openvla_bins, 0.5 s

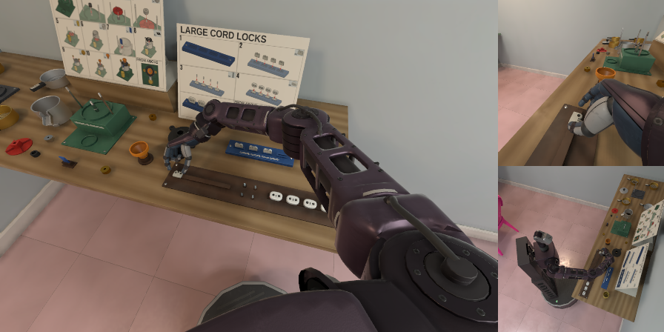R -213 7 625, -18 95 26, -97 -22 12, 20, tips 12 17 104, 13 62 105, 5 37 63, -8 34 55, -18 33 50. Base. Head -22 54. Camera 551, 0 -58 -81

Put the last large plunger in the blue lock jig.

127 131 132 128 128 128 64 128 128 128 128 128 128 128 128 128 128 128 128 128 128 128 128 128 128 128 128
